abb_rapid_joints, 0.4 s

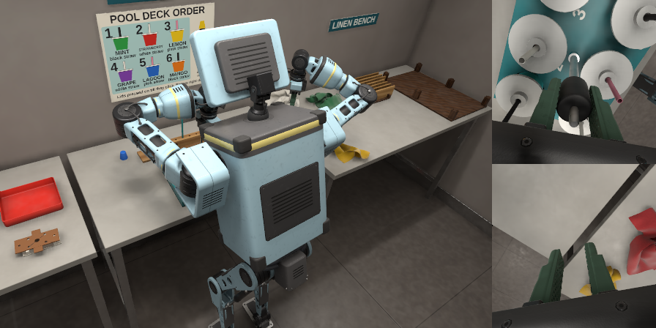R joints 137 85 -91 124 107 -110 -5, 334 -410 264, 0 0 -100, 74 -68 0, 26. L joints 118 19 -85 117 -80 93 -165, 352 23 195, 0 0 -100, -99 -10 0, 31. Torso joints 456. Base. Camera -671 648 1086, 59 -49 -64, -58 -81 9
T_ROB_R: MoveAbsJ [137.2,84.5,-91.3,123.7,106.7,-109.6,-5.5], vmax, fine, tool0;
T_ROB_R: g_MoveTo 26.0;
T_ROB_L: MoveAbsJ [117.8,18.7,-84.7,116.6,-80.3,93.4,-165.5], vmax, fine, tool0;
T_ROB_L: g_MoveTo 31.2;
Set_torso [456.4];
Set_base [0.0,0.0,0.0];

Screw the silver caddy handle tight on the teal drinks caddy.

T_ROB_L: MoveAbsJ [118.0,18.6,-84.8,116.6,-80.2,93.3,-163.3], vmax, fine, tool0;
T_ROB_L: g_MoveTo 46.2;
Set_base [0.0,-0.1,0.0];
